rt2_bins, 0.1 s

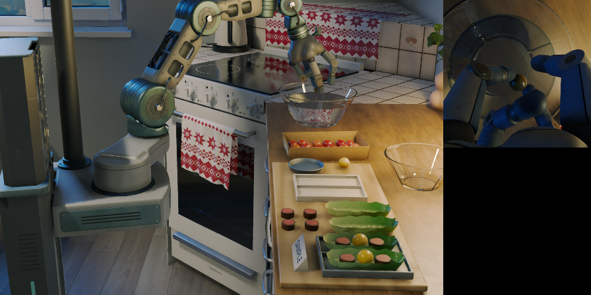R 657 281 115, 38 -4 -93, -9 -100 0, 23, tips 0 -16 157, 39 0 158, 0 25 159, 23 0 98. Base. Camera 14 -1456 566, 19 92 -33, 98 -20 0

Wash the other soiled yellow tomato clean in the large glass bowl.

0 130 126 116 128 128 128 243 128 128 128 128 128 128 128 128 128 128 128 128 128 128 128
